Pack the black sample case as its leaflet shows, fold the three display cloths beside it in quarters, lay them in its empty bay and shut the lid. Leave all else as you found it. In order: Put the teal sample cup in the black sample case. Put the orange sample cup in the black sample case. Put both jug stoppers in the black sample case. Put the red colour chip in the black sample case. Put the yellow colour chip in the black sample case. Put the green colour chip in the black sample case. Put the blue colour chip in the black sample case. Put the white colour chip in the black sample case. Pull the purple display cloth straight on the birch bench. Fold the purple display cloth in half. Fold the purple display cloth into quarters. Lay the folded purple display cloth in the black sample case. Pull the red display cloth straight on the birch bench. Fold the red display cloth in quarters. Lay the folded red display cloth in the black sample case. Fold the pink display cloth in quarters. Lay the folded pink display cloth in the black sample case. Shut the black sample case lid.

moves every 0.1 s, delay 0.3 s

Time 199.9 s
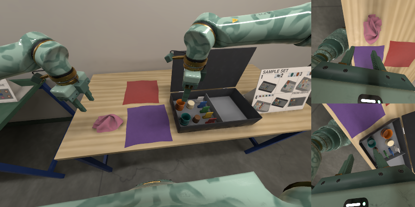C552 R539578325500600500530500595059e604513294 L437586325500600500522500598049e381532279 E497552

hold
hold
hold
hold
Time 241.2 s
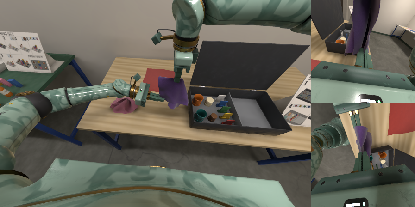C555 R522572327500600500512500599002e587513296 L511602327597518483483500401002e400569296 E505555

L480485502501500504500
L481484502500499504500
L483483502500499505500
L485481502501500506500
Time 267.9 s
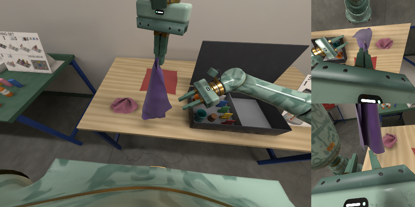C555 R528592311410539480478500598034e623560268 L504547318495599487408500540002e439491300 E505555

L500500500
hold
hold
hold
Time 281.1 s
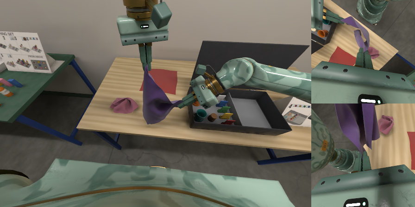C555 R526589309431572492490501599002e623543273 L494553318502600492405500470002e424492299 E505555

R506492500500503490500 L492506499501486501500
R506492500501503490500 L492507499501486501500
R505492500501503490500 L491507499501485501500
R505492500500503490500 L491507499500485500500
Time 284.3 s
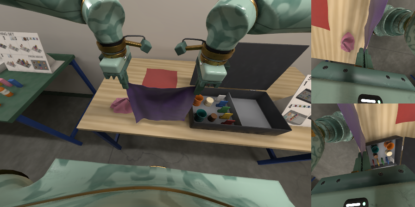C555 R537571310500600501512499599002e605510285 L474571318500600500488500401002e407498296 E505555

hold
hold
hold
hold
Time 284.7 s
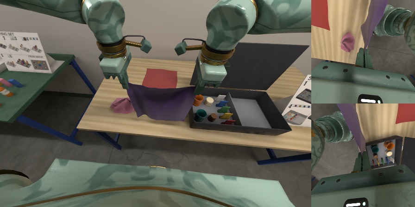C555 R537571310500600501512499599002e605510285 L474571318500600500488500401002e407498296 E505555

hold
hold
hold
hold
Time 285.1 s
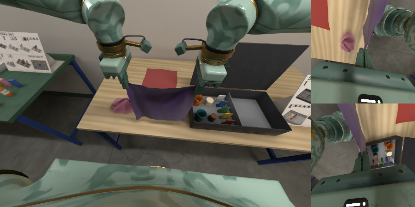C555 R537571310500600501512499599002e605510285 L474571318500600500488500401002e407498296 E505555

hold
hold
hold
hold
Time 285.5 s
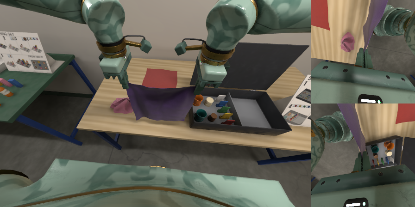C555 R537571310500600501512499599002e605510285 L474571318500600500488500401002e407498296 E505555

hold
hold
hold
hold
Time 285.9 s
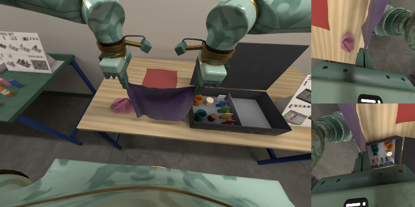C555 R537571310500600501512499599002e605510285 L474571318500600500488500401002e407498296 E505555

hold
hold
R501501499 L500501499
R501503499 L500503499
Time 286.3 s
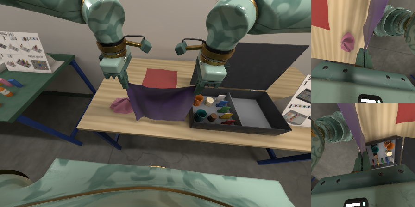C555 R537571310500600501512499599002e605510285 L474571318500600500488500401002e407498296 E505555

R500506499 L499506499
R500510499 L499509499
R501514498 L499513499
R501516498 L499516498
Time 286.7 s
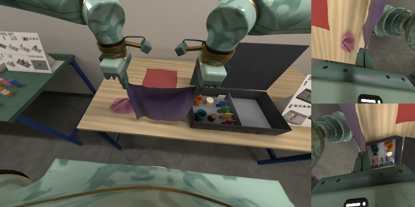C555 R538572310500600501512499599002e605511285 L474572318500600500488500401002e407498296 E505555

R501518499499500500500 L499518499
R501519500 L499519501
R502518503500499500500 L499518503500499500500
R502517505 L499516505
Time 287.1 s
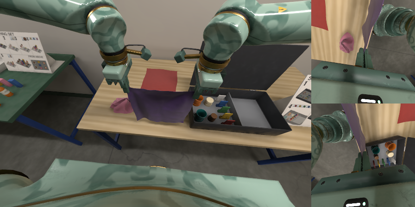C555 R538579310500600500512500599002e605515287 L474579317500600500488500401002e407502298 E505555

R502515508 L500515508
R502513511 L501513511
R502512513 L501512514e508505506
R502512514 L501512515
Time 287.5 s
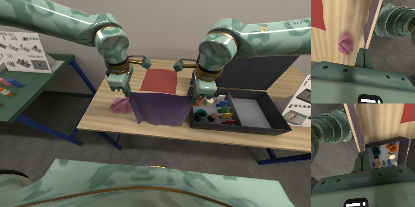C555 R539586312500600499511501599002e605519288 L473586319500600500489500401002e409506301 E505555

R502511515 L501511515
R502511515 L501511515
R502512515 L501512515
R502512515 L502512515
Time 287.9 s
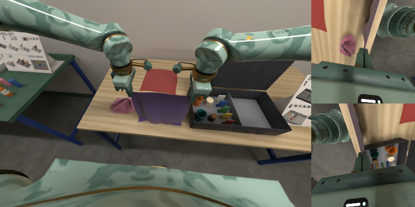C555 R539592318500600499511501599002e604522290 L474592325500600499489499401002e411508304 E505555

R502512514 L501512514
R502512514 L501512514
R502512514 L501512514
R502512514 L501512514
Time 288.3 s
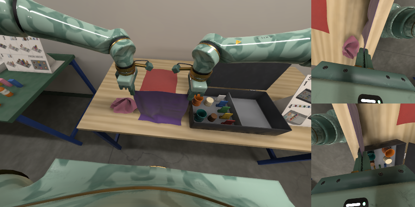C555 R540597324500600499511501599002e602525292 L475597332500600499489499401002e414512307 E505555

R502512514 L501512514
R502512514 L502512514
R502512514 L501512514
R502512514 L501512514
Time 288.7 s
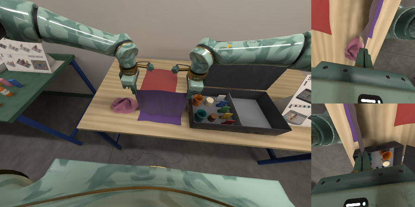C555 R541603331500600499511501599002e599529294 L476603338500600499489499401002e418517309 E505555

R502513514 L501512515
R502512514 L501512515
R502512514 L501512515
R502512514 L501512514
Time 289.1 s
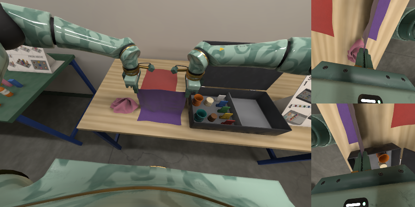C555 R542608337500600499511501599002e596533296 L476608345500600499489499401002e421522311 E505555

R502512514 L501511514
R502512514 L501511514
R502511513 L501511514
R502510512 L501510513
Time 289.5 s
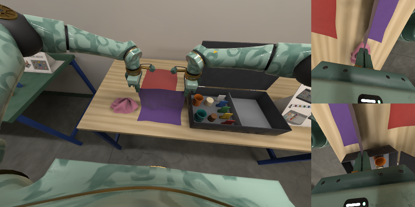C555 R542614343500600499511501599002e592537298 L477614351500600499489499401002e425527313 E505555

R502508510 L501508510501500501500
R501506507 L500506507
R501503505 L500504505
R501502503 L500502504
